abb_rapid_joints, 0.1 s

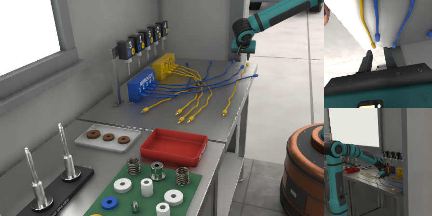R joints -22 -6 122 -41 76 114, 558 49 861, 15 -63 -76, 97 22 1, 30. Camera 91 1572 1349, 49 -76 -44, -85 -52 -6
MoveAbsJ [-22.2,-5.5,121.8,-41.1,75.5,114.5], vmax, fine, tool0;
g_MoveTo 30.0;

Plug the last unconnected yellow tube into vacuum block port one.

MoveAbsJ [-19.9,-6.1,122.6,-40.6,76.5,115.9], vmax, fine, tool0;
